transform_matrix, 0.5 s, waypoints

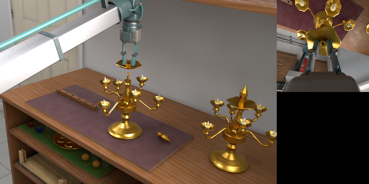R 946 -31 330, 0 0 -100, 40 -92 0, 23. Base. Camera 54 -784 721, 72 56 -41, 64 -77 7
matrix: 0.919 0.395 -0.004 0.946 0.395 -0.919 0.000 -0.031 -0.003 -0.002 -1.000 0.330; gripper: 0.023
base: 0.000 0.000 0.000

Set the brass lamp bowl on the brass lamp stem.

matrix: 0.944 0.330 -0.002 0.945 0.330 -0.944 0.011 -0.031 0.002 -0.011 -1.000 0.323; gripper: 0.000
base: 0.000 0.001 0.000
